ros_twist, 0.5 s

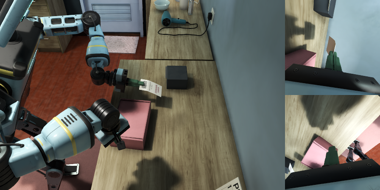R 502 -338 160, 10 16 -98, -81 -56 -18, 0. L 619 -11 145, 96 -21 -17, 17 -4 99, 0. Base. Camera 565 -864 914, 5 71 -70, 99 -10 -3

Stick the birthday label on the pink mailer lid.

right_twist: {linear: {x: 0.000, y: 0.000, z: 0.000}, angular: {x: 0.00, y: 0.00, z: 0.00}}
right_gripper: {position: 0.000}
left_twist: {linear: {x: -0.124, y: -0.176, z: -0.002}, angular: {x: 0.00, y: 0.00, z: -0.07}}
left_gripper: {position: 0.000}
cmd_vel: {linear: {x: 0.000, y: 0.000}, angular: {z: 0.000}}
